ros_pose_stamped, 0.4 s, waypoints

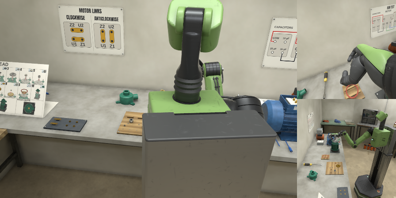R 695 -206 281, 65 39 -65, 64 -75 19, 21, tips 17 22 107, 17 72 107, 6 44 74, -10 40 66. Base. Camera -507 146 767, 88 -8 -46, -9 -100 2
pose: {position: {x: 0.6951, y: -0.2065, z: 0.2806}, orientation: {x: -0.838, y: -0.351, z: -0.413, w: 0.062}}
gripper: {position: 0.0213}
thumb: {thumb_x: 0.0166, thumb_y: 0.0215, thumb_z: 0.1066}
index: {index_x: 0.0167, index_y: 0.0721, index_z: 0.1074}
middle: {middle_x: 0.0062, middle_y: 0.0436, middle_z: 0.0742}
ring: {ring_x: -0.0098, ring_y: 0.0398, ring_z: 0.0659}
base: {forward: 0.0000, left: 0.0000, turn_left: 0.000}

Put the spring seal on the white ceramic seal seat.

pose: {position: {x: 0.6949, y: -0.2059, z: 0.2818}, orientation: {x: -0.838, y: -0.351, z: -0.413, w: 0.062}}
thumb: {thumb_x: 0.0162, thumb_y: 0.0221, thumb_z: 0.1068}
index: {index_x: 0.0168, index_y: 0.0722, index_z: 0.1073}
middle: {middle_x: 0.0062, middle_y: 0.0436, middle_z: 0.0743}
ring: {ring_x: -0.0099, ring_y: 0.0400, ring_z: 0.0653}
base: {forward: 0.0003, left: 0.0000, turn_left: 0.237}
